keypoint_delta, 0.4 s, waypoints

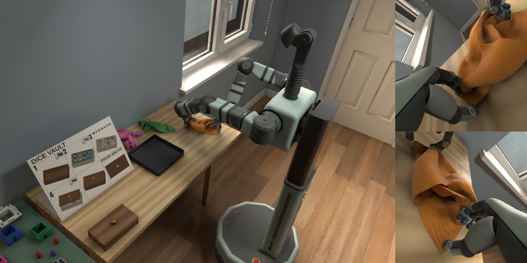R 206 1168 1525, 0 100 -2, -34 2 94, 41, tips 13 13 104, 18 66 105, 3 66 105, -10 67 102. L 24 1165 1547, -1 100 1, -34 1 -94, 34, tips 13 -16 105, 20 -63 105, 5 -63 105, -9 -34 56. Base. Camera 1194, 5 62 79, 100 -8 0

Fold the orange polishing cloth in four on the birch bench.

R500507500502501496499501504t500500500i500500500m500500500r500499500 L500509501499500493501501502t500500500i500500500m500500500r500500500 B500500500
